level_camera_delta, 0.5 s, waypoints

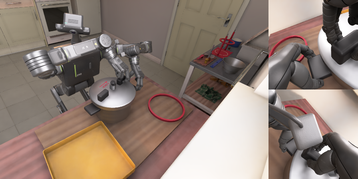R -27 520 700, 1 100 -1, 89 -1 -46, 20, tips 16 33 123, 21 69 126, 5 68 125, -9 41 57, -21 41 52. L 41 597 732, -27 93 -27, -71 0 71, 61, tips 16 -7 124, 24 -84 126, 7 -84 125, -10 -42 56, -22 -42 51. Base. Camera 720, 6 65 76, 100 -9 0

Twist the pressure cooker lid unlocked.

R464499509501457501485t504536482i499474490m500475488r499502499l500500500 L502500500500499500485t503451486i498520497m499521495r500499500l501501501 B500500500
